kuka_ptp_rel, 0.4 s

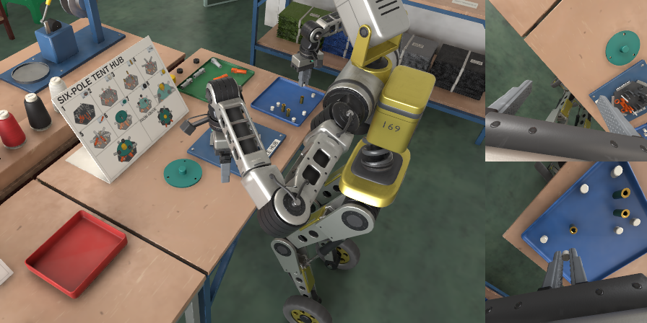R joints 81 77 -94 133 -101 82 -92, 306 -279 74, 0 0 -100, 51 86 0, 13. L joints 120 95 -94 129 -75 111 -106, 270 377 240, 0 0 -100, 60 -80 0, 110. Torso joints 389. Base. Camera -110 1018 997, 32 -63 -71, -87 -48 4

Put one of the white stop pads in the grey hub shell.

R: PTP_REL {A1 4.84, A2 -17.30, A3 1.01, A4 -4.94, A5 4.61, A6 3.90, A7 11.87}
R: GRIP(0.0)
L: PTP_REL {A1 -0.01, A2 0.04, A3 0.00, A4 0.05, A5 -0.01, A6 -0.01, A7 0.01}
